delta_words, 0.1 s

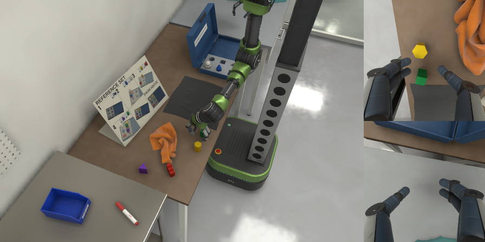R 399 1221 1918, -24 97 -5, -96 -23 16, 60, tips 0 -39 145, 12 38 146, -12 38 146. L 71 1263 906, 0 100 2, -88 -1 47, 53, tips 0 36 146, 12 -35 147, -12 -35 147. Base. Camera 1363, -1 78 62, 100 1 0

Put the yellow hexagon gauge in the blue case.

R right 0 open 1t500500500i500500500m500500500 L right 3 up 5 near 24 tipnear 1 ccw 10 open 1t500500500i500500500m500500500 B500500500
